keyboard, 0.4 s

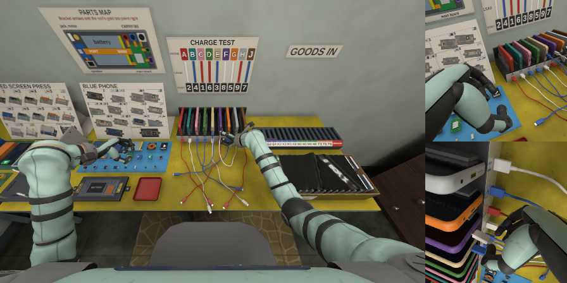R 35 553 470, -82 3 57, 0 100 -5, 9, tips 14 24 91, 14 56 92, 5 37 61. L -285 430 279, 57 82 3, 5 0 -100, 14, tips 14 -21 91, 14 -58 91, 6 -37 62. Base. Head 0 49. Camera 1443, 0 79 62, 100 0 0

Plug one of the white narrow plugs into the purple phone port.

R> a1 r3 x7 thumb 0 4 0 index 1 -6 0
